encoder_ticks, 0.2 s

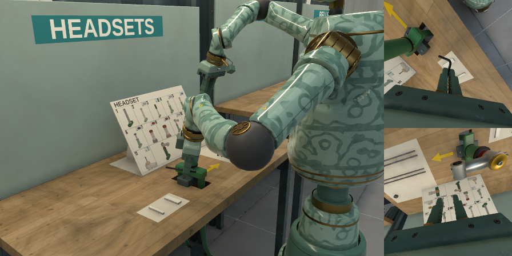R joints 124 18 -117 108 115 -81 128, 468 -67 1095, 32 -7 -95, 30 95 3, 25. L joints 42 58 -55 122 82 -90 102, 420 234 927, 27 -18 -95, -30 92 -26, 4. Torso joints 381. Base. Camera 55 1083 1349, 36 -88 -30, -93 -37 -1
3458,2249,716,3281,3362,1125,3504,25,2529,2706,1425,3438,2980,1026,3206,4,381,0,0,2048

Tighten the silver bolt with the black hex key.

3471,2396,702,3427,3195,1148,3425,25,2587,2712,1425,3450,3118,987,2961,0,381,0,0,2048
